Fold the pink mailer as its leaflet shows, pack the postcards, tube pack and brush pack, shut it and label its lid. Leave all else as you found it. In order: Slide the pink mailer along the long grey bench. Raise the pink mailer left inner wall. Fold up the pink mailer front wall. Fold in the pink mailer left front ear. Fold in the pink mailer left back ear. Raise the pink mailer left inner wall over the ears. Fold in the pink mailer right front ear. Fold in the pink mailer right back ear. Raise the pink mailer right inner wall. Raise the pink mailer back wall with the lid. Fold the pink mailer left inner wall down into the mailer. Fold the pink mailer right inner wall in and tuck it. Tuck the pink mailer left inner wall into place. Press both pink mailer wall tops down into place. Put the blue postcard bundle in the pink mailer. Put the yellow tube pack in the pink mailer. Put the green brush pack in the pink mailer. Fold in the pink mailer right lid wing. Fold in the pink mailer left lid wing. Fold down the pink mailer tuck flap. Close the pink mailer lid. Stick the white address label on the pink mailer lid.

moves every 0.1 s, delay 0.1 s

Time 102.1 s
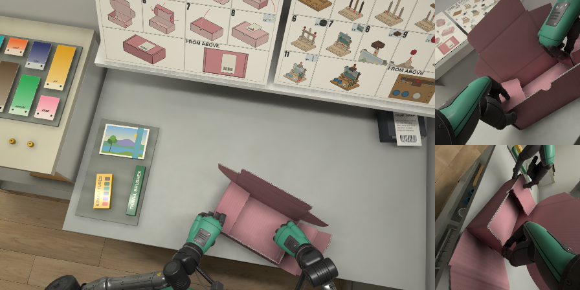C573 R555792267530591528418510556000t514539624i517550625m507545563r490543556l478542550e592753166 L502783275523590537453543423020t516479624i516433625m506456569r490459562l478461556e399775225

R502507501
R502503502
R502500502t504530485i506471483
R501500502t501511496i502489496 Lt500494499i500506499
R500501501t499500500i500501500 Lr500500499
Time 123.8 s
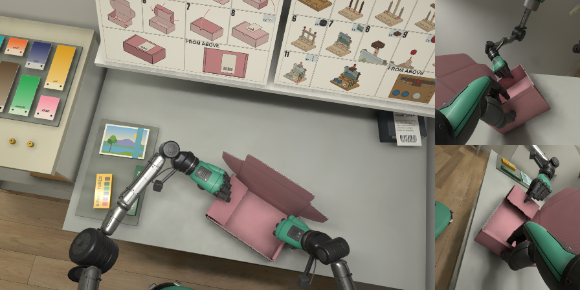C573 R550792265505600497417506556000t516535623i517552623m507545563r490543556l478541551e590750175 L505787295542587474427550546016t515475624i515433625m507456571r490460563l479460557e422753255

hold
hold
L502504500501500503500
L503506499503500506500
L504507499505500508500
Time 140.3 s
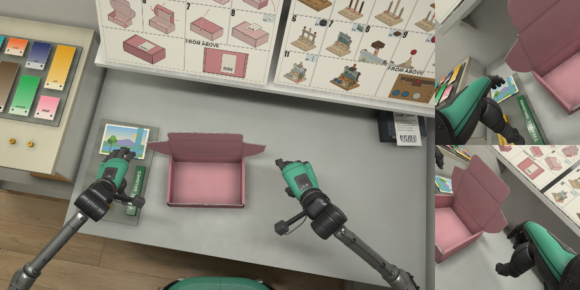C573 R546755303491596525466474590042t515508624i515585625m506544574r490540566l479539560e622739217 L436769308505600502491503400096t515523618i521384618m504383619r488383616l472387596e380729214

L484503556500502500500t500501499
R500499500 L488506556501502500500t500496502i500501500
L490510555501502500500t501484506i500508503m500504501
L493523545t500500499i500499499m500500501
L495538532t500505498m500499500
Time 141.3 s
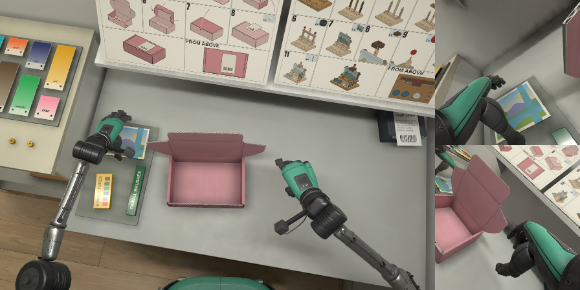C573 R546755304491597525466474590042t515508624i515585625m506544574r490540566l479539560e621739217 L427789343506600502486503401096t516521618i521386619m504385620r488384616l472387596e397742237

Lt499500500
hold
L500508500
L499519500e501503500
L499523500
L499517500
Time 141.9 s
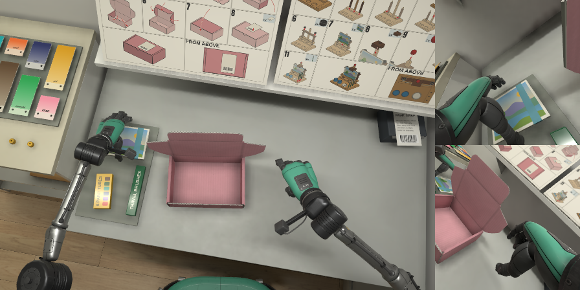C573 R546755304491596525466474590042t515508624i515585625m506544574r490540566l479539560e622739217 L427791343506600502486503401096t515521618i521386619m504385620r488384616l472387596e397743236

L500509500
L501503500
hold
Lm500501501r500501501l500501501
Lt500494504i500506504m500507504r500506504l500506504
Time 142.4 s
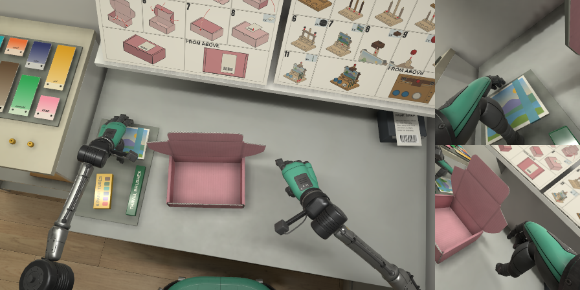C573 R546755304491596525466474590042t515508624i515585625m506544574r490540566l479539560e622739217 L427798343506600502486503401096t515521618i521386619m504385620r488384616l472387596e398744237

Lt500489506i500511506m500512505r500512505l500510507
Lt500488505i500512505m500513503r500513504l500509506
Lt500496502i500502501m500499500r500506502l500504503
Lt500491502i500501500m500498499
Lt500482504i500504501m500501500r500502500
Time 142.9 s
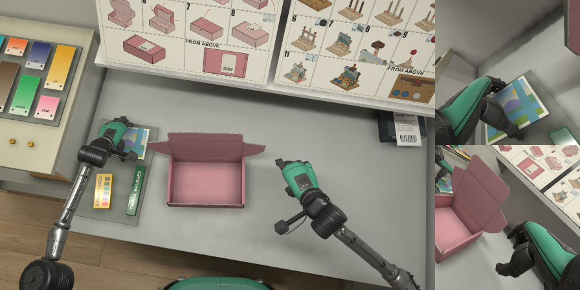C573 R546755304491597525466474590042t515508624i515585625m506544574r490540566l479539560e622739217 L427798343506600502486503401096t515514622i521395624m504395625r488396621l472398603e398744237

Lt500478505i500509502m500504501r500503501
Lm500504501r500504501
Lt500479505i500511504m500506502r500505501l500501501
Lt500479505r500505501
L500501500
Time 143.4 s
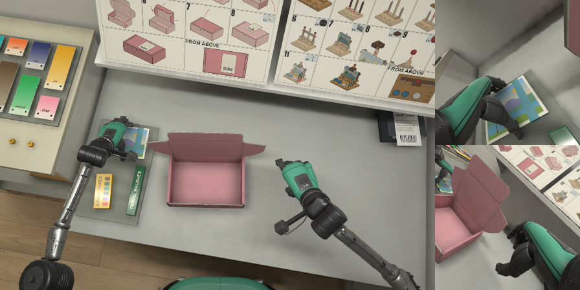C573 R546755304491596525466474590042t515508624i515585625m506544574r490540566l479539560e622739217 L427798343505600502486503401096t515511623i521394624m504394625r488395621l472398604e398744237

hold
L500501500
L500490500
L500474500
L500453499
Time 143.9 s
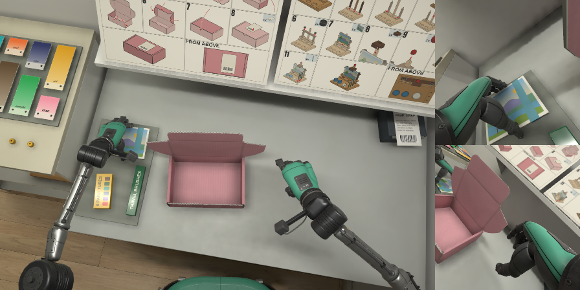C573 R546755304491596525466474590042t515508624i515585625m506544574r490540566l479539560e622740217 L427797343506600503486503401096t515511624i521395624m504395625r488395621l472400604e398744236

L500440495
L504443481
L507455463500499500500t498479504r500505501
L511474448499497500500e471485465
L513488440499496500500e471484459
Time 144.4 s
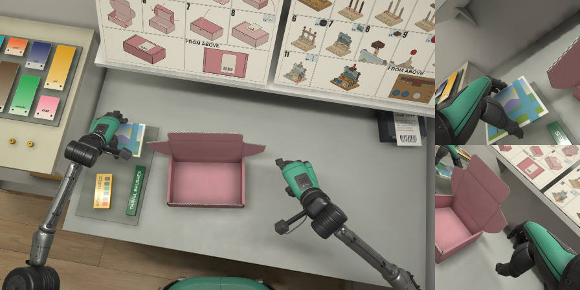C573 R546756304491597525466474590042t515508624i515585625m506544574r490540566l479539560e622739217 L428773338505600503487503401096t515511624i521395625m504395626r488395621l472399604e391736232

L520498438499497500500
L529500441499497500500
L542501454499497500500
L555501469
L564501485499499500500
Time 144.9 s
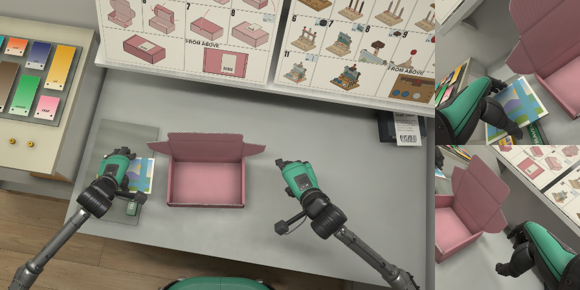C573 R546755303491597525466474590042t515508624i515585625m506544574r490540566l479539560e621739217 L441768307505600504493504400096t514511623i521396625m504395626r488395621l472399604e381730216

L566500496499499500500e530521545
L567500501
L567499502500499500500
L566502502
L564506503500499499500
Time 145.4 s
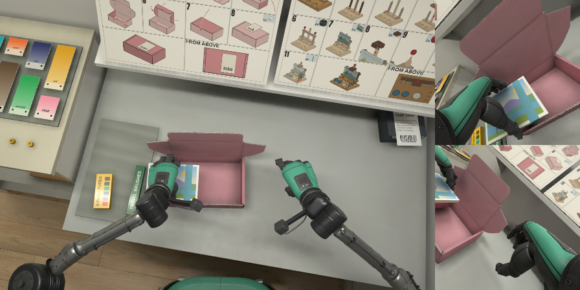C573 R546756304491597525466474590042t515508624i515585625m506544574r490540566l479539560e621739217 L475768303505600503495503400096t514511623i521396625m504395626r488395621l472399604e397740237

L548515504t501479504i499510503m500504500r501506501e538510524
L525523506e519508509
L507520505
hold
L499501500
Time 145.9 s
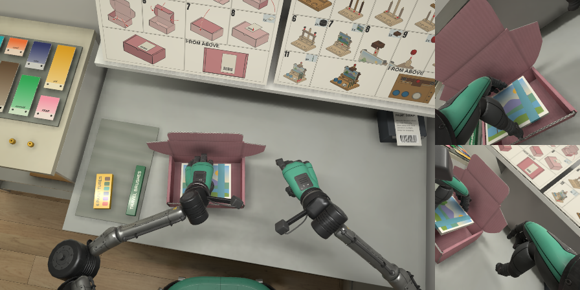C573 R546755304491597525466474590042t515508624i515585625m506544574r490540566l479539560e622739217 L495776306506600502496503400096t515511623i521396625m504395625r488396621l472399604e413746247

hold
hold
L499507501t500484502i500507502m500506501r499501500l500501501
L499516503500499501500t500491500i500504501m500505500
L500522503t500515497i501493498m500502500
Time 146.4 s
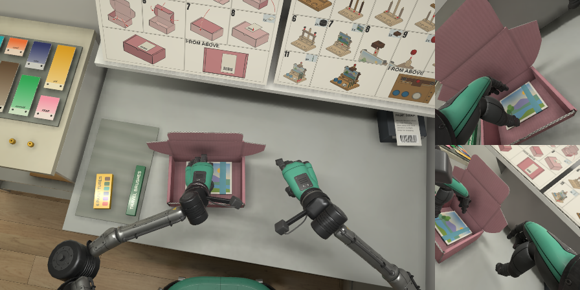C573 R546755304491596525466474590042t515508624i515585625m506544574r490540566l479539560e622739217 L495777306506600503496503400072t515490627i520406628m504399626r488401622l472400604e412746247

L501515501i501492497m500499499
hold
Lt500506499i500496498
Li500496498
L500495499i500496498
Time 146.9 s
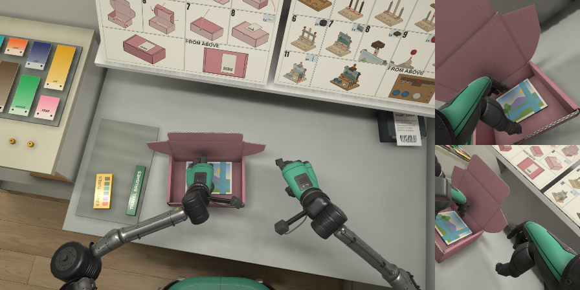C573 R546756304491597525466474590042t515508624i515585625m506544574r490540566l479539560e622739217 L495784307505600503497503400086t515504625i521404627m504401625r487401622l472402606e413749246

L501485498t500496500i500494498m500501500
L497472494500497500500t500490501i500497499m500503500r500503499l500501501
L488462487500492500500t500498499i500496498m500505500l500504502
L473465485500485500500t500498499i501502498m500505500r500504500
L458481490500477500500t500499499i501503498m500505500r500505500
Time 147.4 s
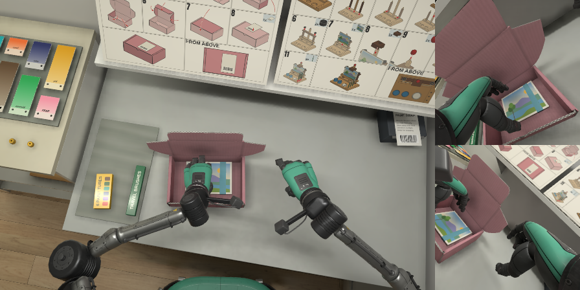C573 R546756304491597525466474590042t515508624i515585625m506544574r490540566l479539560e622739217 L494776305505600503500503400080t515499625i520405627m504403625r488403622l472403606e412746247

L448495497500471500500i500504498l500502501e480495488
L444501500500469500500t500492501i500497500m500503500e480496487
L443501500500469501500t500499500i500501500m500501500e482497487
L444502499499469501500t500501500e484498487
L444501500499468501500e485497487
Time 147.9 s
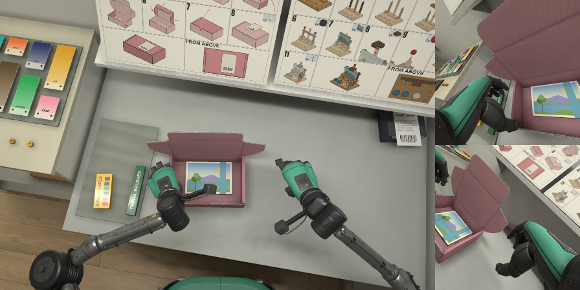C573 R546756304491597524466474590042t515508624i515585625m506544574r490540566l479539560e622740217 L467769302504600506548503412071t515494625i521406626m504409625r488408621l472407608e403744241

L443502500499468501500e486495488
L443501500500469501500e482483489
L444501500500469501500e480471491
L444501500500469500500e481467491
L445503500500469500500e485472491
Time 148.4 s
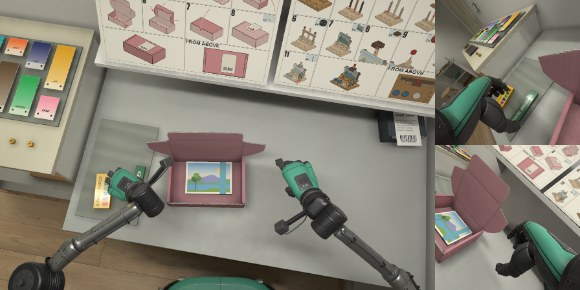C573 R546756304491597525466474590042t515508624i515585625m506544574r490540566l479539560e622739217 L438770302500600506587503452073t515497624i521409626m504409625r488408621l472407608e394737235

L448511500500471500500e490483492
L455526500500474501500e495496494
L467537500499481501500
L484537500
L496528500500498500500
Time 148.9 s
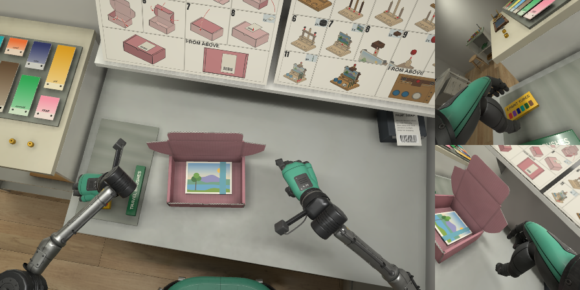C573 R546755304491596525466474590042t515508624i515585625m506544574r490540566l479539560e622739217 L414780302497600505600503498073t515497624i521409626m504409625r488408621l472407608e389730231

L501514499
hold
hold
hold
L497507502
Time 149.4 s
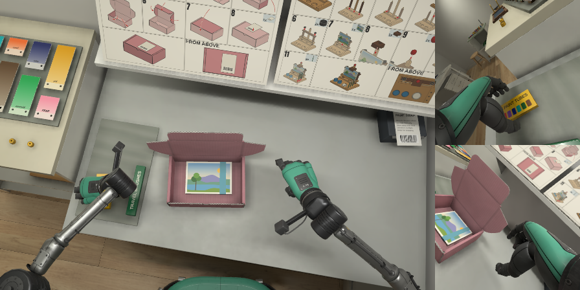C573 R546755304491596525466474590042t515508624i515585625m506544574r490540566l479539560e622739217 L413787302497600505600503499073t515497624i521409626m504409625r488408621l472407608e389733231

L495515504
L496520504
L499518502
L500514500
L500509499
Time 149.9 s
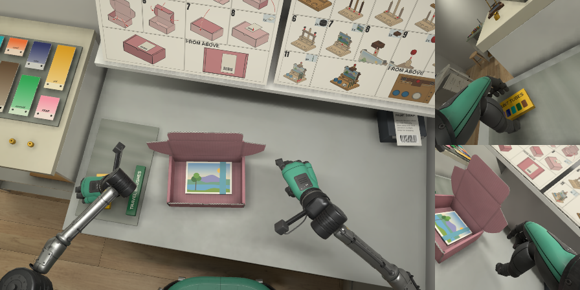C573 R546756304491597525466474590042t515508624i515585625m506544574r490540566l479539560e622740217 L411794304497600505600503499073t515497624i521409626m504409625r488408621l472407608e390735231

L500505499
hold
hold
Lt500497500i500502500m500503500r500503500l500502501
Lt500492500i500508500m500509500r500509500l500508501
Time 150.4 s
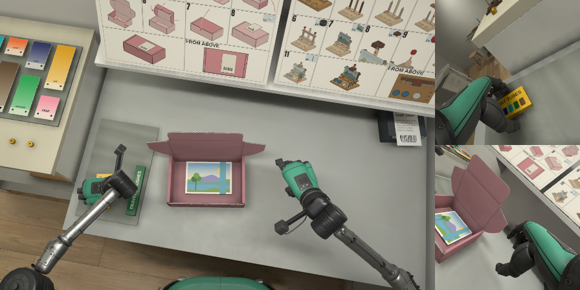C573 R546755304491597525466474590042t515508624i515585625m506544574r490540566l479539560e622739217 L411797303497600505600503499073t515497624i521409626m504409625r488408621l472407608e390736231

Lt500488500i500512500m500512500r500512500l500512501
Lt500488500i500511500m500512500r500512500l500512500
Lt500489500i500512500m500511500r500511500l500510500
Lt500492500i500505500m500505500r500505500l500505500
Lt500498500i500501500m500500499r500500501l500503500
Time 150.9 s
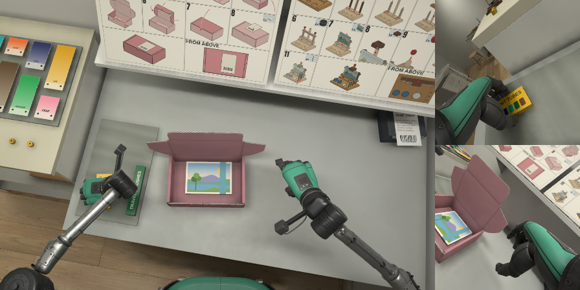C573 R546755304491597525466474590042t515508624i515585625m506544574r490540566l479539560e622740217 L411797303497600505600503499047t515485625i521423626m504423625r488423622l472423609e390736231

L500500500t500489498i500503499m500501499r500501500
Lt501482497i500508499m500504499r500502499
Lt501480496i500510498m500505499r500503499
Lt500480496i499513498m500508499l500501500
Lt500480496l500503500
hold
Li500512498
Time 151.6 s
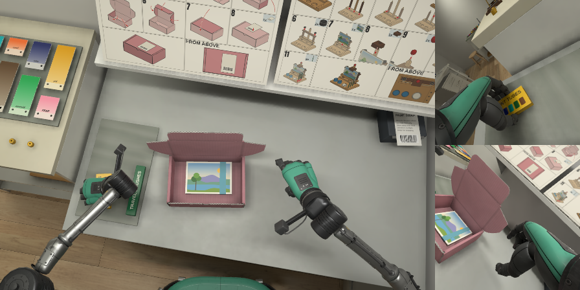C573 R546755304491597525466474590042t515508624i515585625m506544574r490540566l479539560e622740217 L411797303497600505600503499044t516483624i521424625m503424625r487424622l472428609e390736231

hold
L500497500
L500484500
L500467500
L502450500500501500500e496483500
L507441500500504500500e497480502
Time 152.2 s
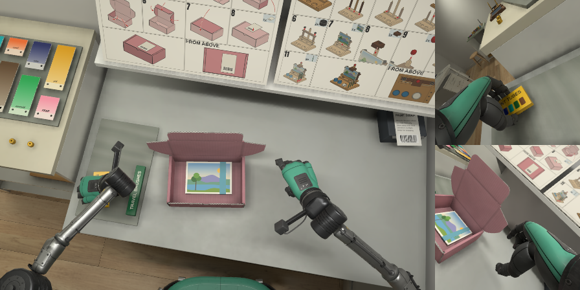C573 R546756304491597525466474590042t515508624i515585625m506544574r490540566l479539560e622740217 L411788303497600505600503499044t516483624i521424626m503424625r487424622l472429609e390734231

L523447500500512500500e500484505
L539462501500521500500e504491508
L551480502500528500500e508497511
L555492503500530500500t499480496e509499512
L556500503500531500500e511501513
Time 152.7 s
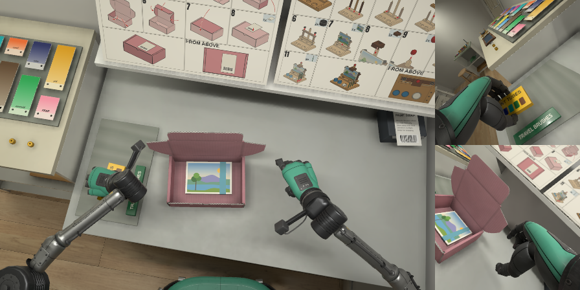C573 R546755304491597525466474590042t515508624i515585625m506544574r490540566l479539560e621739217 L429768304499600506594503467044t516483624i521424626m503424625r487424622l472429609e390728234

L557501503500531500500e512501514
L557500502500531500500
L556500502500531499500
L556499503500531499500
L556500503500531499500
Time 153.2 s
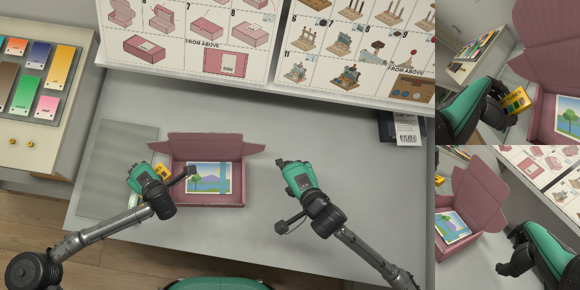C573 R546756304491597525466474590042t515508624i515585625m506544574r490540566l479539560e621740217 L458768305502600506563503422044t515483624i521424626m503424625r487424622l472429609e397728241

L557500503500531499500e517499515
L557501503500531499500e518498515
L557503504500531499500
L553507505500529499500
L536516506500520499500
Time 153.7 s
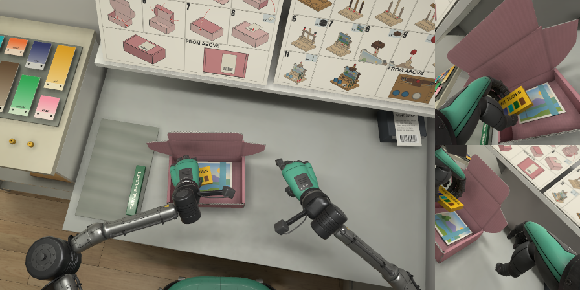C573 R546755304491597525466474590042t515508624i515585625m506544574r490540566l479539560e621740217 L488769307504600503511503401044t515483624i521424626m503424625r487424622l472429609e407729249

L517523507500510499500
L504518505
hold
hold
hold
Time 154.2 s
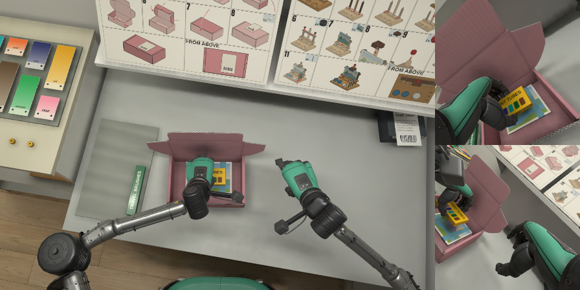C573 R546755304491597525466474590042t515508624i515585625m506544574r490540566l479539560e622740217 L495776309505600503497503400044t515483624i521424626m503424625r487424622l472429609e411733251

L500508504
L499516508
L499523507e502506499
L499525503501500500500e501506499
L500527500
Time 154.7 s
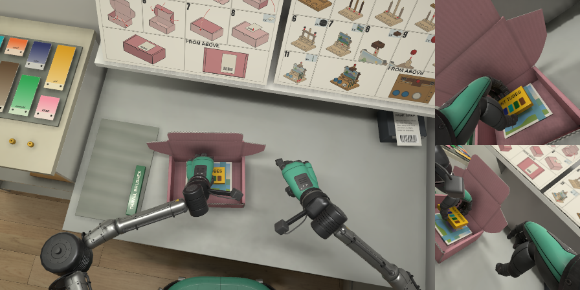C573 R546755304491597525466474590042t515508624i515585625m506544574r490540566l479539560e622739217 L495783311505600503498503400044t515483624i521424626m503424625r487424622l472429609e412735251

L500527499
L500521500
L500516499t499485498i500509499m501506499
L500508499t500495500i500503500m500502500r500501500
Lt500501500i500499500m500499500r500499500l500499500
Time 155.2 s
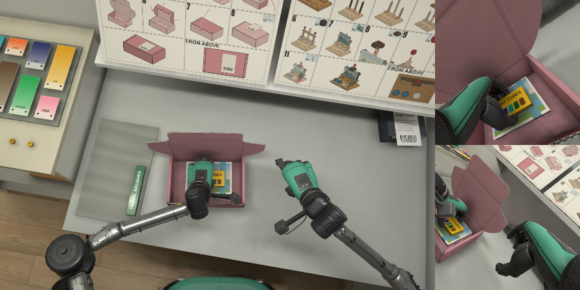C573 R546755304491597525466474590042t515508624i515585625m506544574r490540566l479539560e622740217 L495794311506600503498503400044t515483624i521424626m504424625r487424622l472429609e413740250

Li500498500m500498500r500498500l500498500
Lt500501500i500498500m500498500r500498500l500497500
Lt500501500i500498500m500498500r500497500l500497500
Lt500505500i500495500m500495500r500495500l500493500
Lt500506500i500494500m500493500r500493500l501490500
Lt500504500
hold
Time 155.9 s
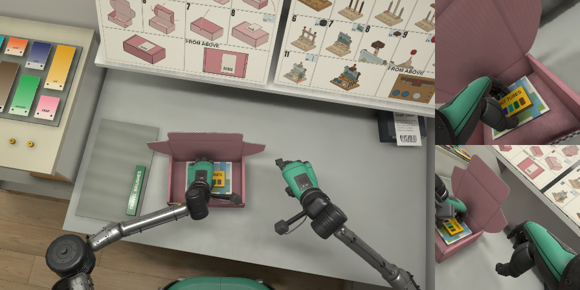C573 R546756304491597525466474590042t515508624i515585625m506544574r490540566l479539560e622740217 L495795311506600503498503400055t515489625i521419626m504419626r487419622l472422609e413740250

Ll500497500
Ll499497500
Lm501498499
Ll500499500
hold
hold
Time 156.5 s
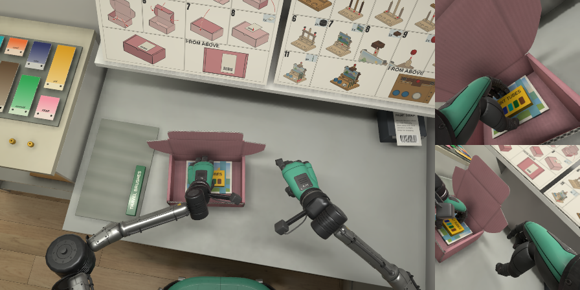C573 R546755304491597525466474590042t515508624i515585625m506544574r490540566l479539560e622740217 L495795311506600503498503400062t515491625i521416626m504415625r487415622l472413609e413740250

L500488500
L500475500
L500462500m499501501e498483504
L499456497500501500500t500498500i500502500m499502501r500503500l500503500e496480503
L493452489499506500500i500501500m500501500e487478497
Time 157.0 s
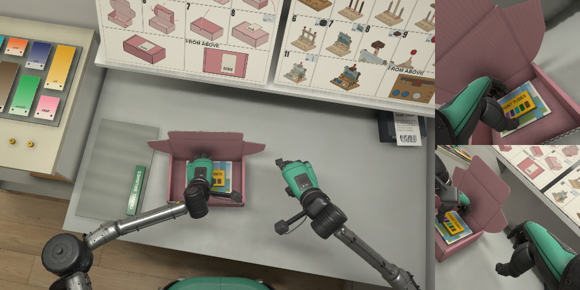C573 R546755304491597525466474590042t515508624i515585625m506544574r490540566l479539560e622740217 L495784311506600504498504400062t515491625i521416626m504414625r487415622l472413609e412736251

L485456482499513500500t500491499i500504499m500502499
L474471485500522500500t500501500i500500499m500501500
L466489491500529500500t500493500i500504500m500504500
L461499496499533500500t500502500i500499500m500502500
L461502498499534500500m500501500
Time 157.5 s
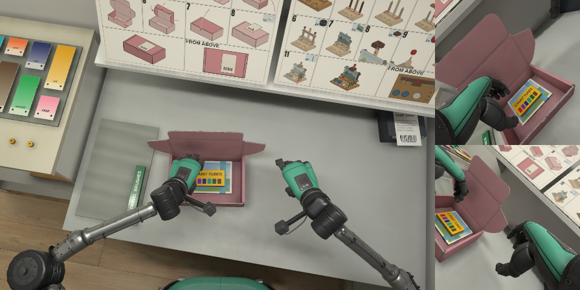C573 R546755304491596525466474590042t515508624i515585625m506544574r490540566l479539560e622739217 L483769305506600501464503407052t515485625i521420625m504418625r487417622l472416609e398728242

L462502499499533500500i500499500
L462501499500533499500
L462500499500533499500
L462501498500533499500
L463501498500534499500
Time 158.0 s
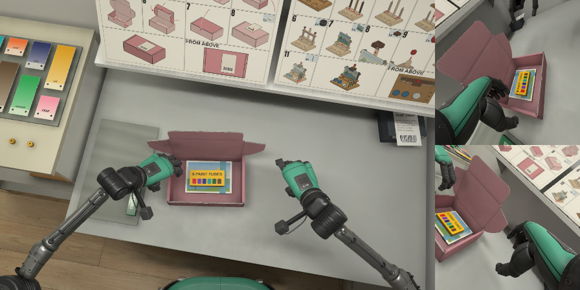C573 R546755304491596525466474590042t515508624i515585625m506544574r490540566l479539560e622739217 L463769304505600498418503442055t515488624i521419625m504418625r487417622l472416609e387727229

L463502498500534499500e501500502
L463504498500534500500
L463509498500533500500
L466522498500530500500
L471535498500526501500
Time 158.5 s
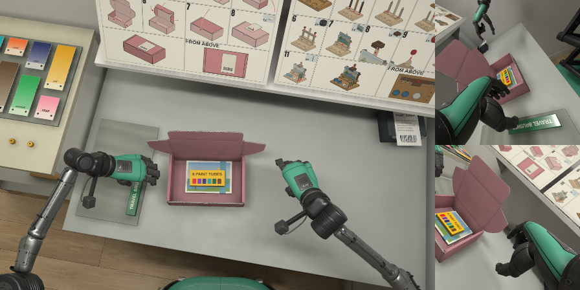C573 R546755304491596525466474590042t515508624i515585625m506544574r490540566l479539560e622740217 L444772303504600495400504497055t515488624i521419625m504418625r487418622l472416609e388728230

L483539499500516501500
L494534500
L500521499
L501508499500500501500
hold
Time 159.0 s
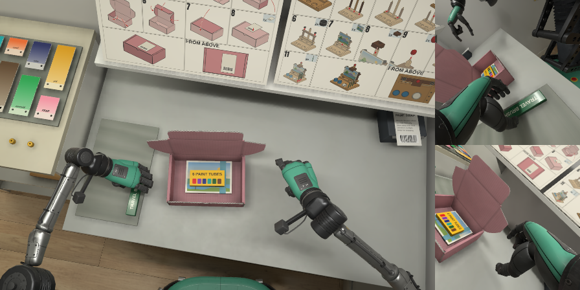C573 R546756304491597525466474590042t515508624i515585625m506544574r490540566l479539560e622740218 L438788303503600495401503516055t515488624i521419625m504418625r487418622l472416609e391734233

hold
L498511497500499500500
L497523495500498500500
L498524495500498500500e499505497
L499516498500499500500e500502498
